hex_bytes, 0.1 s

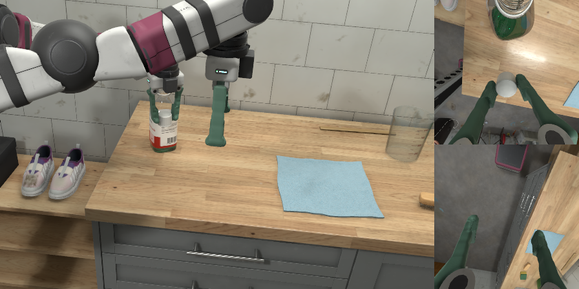R 28 361 668, 0 100 0, 8 0 100, 100. L -98 586 1099, 0 100 -1, 90 0 44, 36. Camera 757, 4 52 85, 100 -7 0

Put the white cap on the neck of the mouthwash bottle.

8007FF8008008008010008818496EC7F38126DDFDB
